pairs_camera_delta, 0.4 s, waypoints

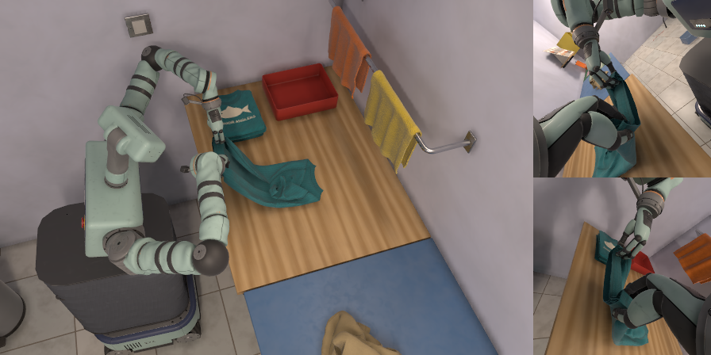R -149 -10 1538, 0 57 82, 34 -77 54, 4, tips 12 36 102, 19 51 105, 4 54 105. L -171 -133 1626, 0 57 82, -42 -74 52, 3, tips 14 -35 103, 17 -51 105, 4 -50 105. Base. Camera 2265, 0 -57 -82

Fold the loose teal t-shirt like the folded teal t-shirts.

R: position x=+8 y=-7 z=-13 rotation rx=+0.2 ry=+1.7 rz=+2.5 grip=-4 thumb thumb_x=+3 thumb_y=+14 thumb_z=-6 index index_x=-2 index_y=-14 index_z=-5 middle middle_x=+0 middle_y=-7 middle_z=-3 | L: position x=+7 y=-12 z=-10 rotation rx=+0.2 ry=-0.4 rz=-1.2 grip=-3 thumb thumb_x=+1 thumb_y=-15 thumb_z=-7 index index_x=-1 index_y=+15 index_z=-6 middle middle_x=+0 middle_y=+6 middle_z=-2 | base forward=+0 left=+0 turn_left=+0.0
